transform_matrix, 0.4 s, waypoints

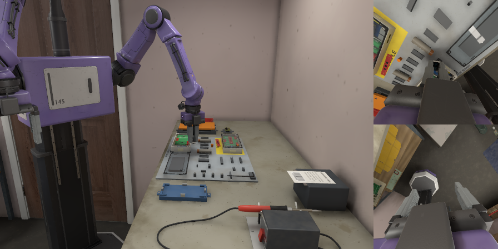R 415 -280 229, 0 0 -100, 0 -100 0, 94. L 393 377 70, 0 0 -100, -37 -93 0, 15. Base. Camera 1125 -410 439, -67 69 -27, 72 70 -1
right matrix: 1.000 0.000 -0.001 0.415 0.000 -1.000 0.000 -0.280 -0.001 0.000 -1.000 0.229; gripper: 0.094
left matrix: 0.928 -0.372 0.002 0.393 -0.372 -0.928 0.004 0.377 0.001 -0.004 -1.000 0.070; gripper: 0.015
base: 0.000 0.000 0.000

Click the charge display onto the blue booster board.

right matrix: 1.000 0.000 0.000 0.415 0.000 -1.000 0.000 -0.280 0.000 0.000 -1.000 0.229
left matrix: 0.652 -0.758 0.000 0.331 -0.758 -0.652 0.001 0.366 -0.001 0.000 -1.000 0.057; gripper: 0.000
